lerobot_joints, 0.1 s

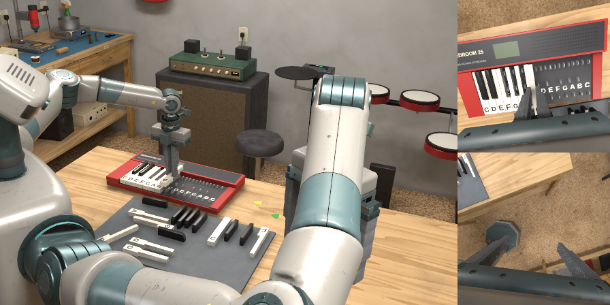R joints 165 72 -128 110 -58 115 -142, 387 -479 1272, 0 0 -100, 0 -100 0, 128. L joints 101 49 -113 78 -80 77 52, 683 426 937, -1 0 -100, 44 -90 0, 11. Torso joints 710. Base. Camera -162 -900 1776, 57 69 -44, 78 -63 2
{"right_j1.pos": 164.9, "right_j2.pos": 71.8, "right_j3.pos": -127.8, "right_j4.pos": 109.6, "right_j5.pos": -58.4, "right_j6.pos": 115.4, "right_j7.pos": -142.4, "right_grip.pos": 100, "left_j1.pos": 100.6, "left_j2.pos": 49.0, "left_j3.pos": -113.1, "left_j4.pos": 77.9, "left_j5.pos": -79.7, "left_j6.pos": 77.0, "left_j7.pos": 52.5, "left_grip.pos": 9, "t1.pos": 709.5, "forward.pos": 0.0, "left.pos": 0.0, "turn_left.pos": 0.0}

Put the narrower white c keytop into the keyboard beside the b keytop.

{"right_j1.pos": 164.9, "right_j2.pos": 71.8, "right_j3.pos": -127.8, "right_j4.pos": 109.6, "right_j5.pos": -58.4, "right_j6.pos": 115.4, "right_j7.pos": -142.4, "right_grip.pos": 100, "left_j1.pos": 100.1, "left_j2.pos": 49.0, "left_j3.pos": -113.1, "left_j4.pos": 77.9, "left_j5.pos": -80.1, "left_j6.pos": 76.3, "left_j7.pos": 52.5, "left_grip.pos": 0, "t1.pos": 709.6, "forward.pos": 0.0, "left.pos": 0.0, "turn_left.pos": 0.0}
